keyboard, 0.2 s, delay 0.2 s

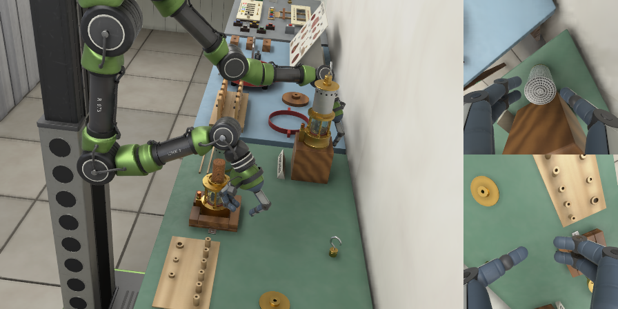R 99 880 1093, 0 100 0, -89 0 45, 34, tips 0 -26 130, 12 25 130, -12 25 131. L 429 963 1662, 0 100 0, 69 0 -72, 58, tips 0 38 145, 12 -36 147, -12 -37 146. Base. Camera 1901, 4 54 84, 100 -8 0

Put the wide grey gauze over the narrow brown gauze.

R> x1
